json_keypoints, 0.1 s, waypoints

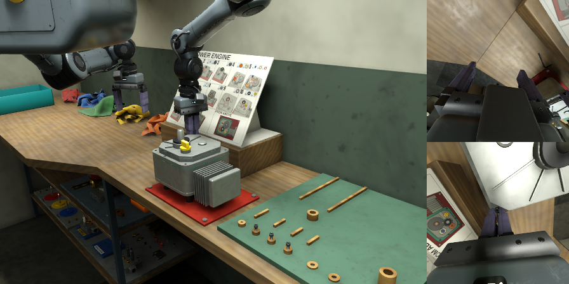R 509 -38 145, 0 0 -100, -79 61 0, 9. L 591 229 193, 0 0 -100, 0 -100 0, 94. Base. Camera -512 -499 521, 88 34 -34, 34 -94 -4
{"right": {"points": [509.6, -38.0, 265.0, 520.7, -47.0, 144.9, 497.6, -29.2, 145.0]}, "left": {"points": [590.7, 229.1, 312.8, 590.7, 172.1, 192.8, 590.8, 286.1, 192.8]}, "base": [0.0, 0.0, 0.000]}

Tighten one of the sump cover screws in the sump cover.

{"right": {"points": [513.1, -43.0, 264.9, 516.3, -55.9, 144.9, 509.1, -30.0, 145.0]}, "left": {"points": [590.2, 229.4, 312.5, 590.1, 172.4, 192.5, 590.2, 286.4, 192.5]}, "base": [-0.2, -0.1, 0.000]}
